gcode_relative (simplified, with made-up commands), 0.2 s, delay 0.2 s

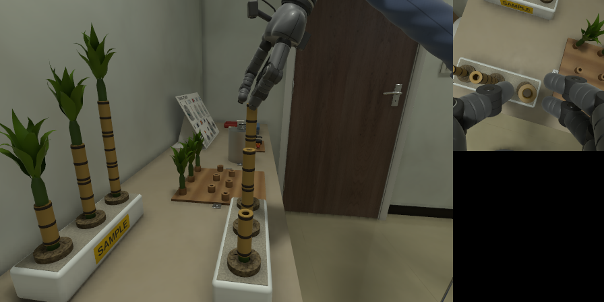R 819 75 310, 39 9 -91, 25 -97 1, 33, tips 0 -29 177, 15 27 178, -15 28 179. Base. Camera 796 566 344, 15 -94 -29, -99 -16 1

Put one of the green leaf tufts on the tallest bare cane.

G91 G1 X17.4 Y-28.3 Z-1.1 A0.6 B-2.6 C-1.0 S33.8
